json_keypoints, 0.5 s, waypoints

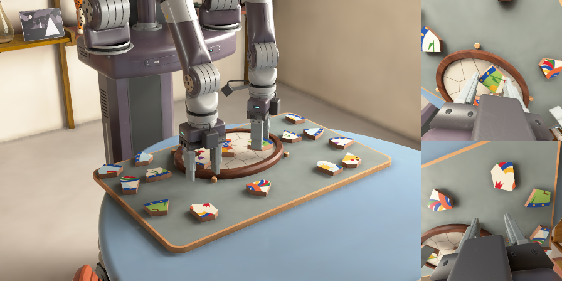R 485 -182 76, -1 1 -100, -12 -99 -1, 55. L 432 38 76, 1 0 -100, 56 -83 0, 56. Base. Camera 1406 -833 688, -73 53 -43, 59 81 0
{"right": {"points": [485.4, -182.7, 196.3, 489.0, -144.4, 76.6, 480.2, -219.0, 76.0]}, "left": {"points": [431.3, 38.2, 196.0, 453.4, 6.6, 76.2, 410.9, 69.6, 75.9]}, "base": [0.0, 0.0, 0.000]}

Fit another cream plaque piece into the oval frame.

{"right": {"points": [555.9, -228.4, 179.0, 558.0, -190.7, 59.0, 554.6, -265.8, 58.9]}, "left": {"points": [317.5, 44.3, 195.8, 350.6, 43.1, 75.8, 284.0, 45.1, 75.9]}, "base": [-0.2, 0.0, 0.000]}
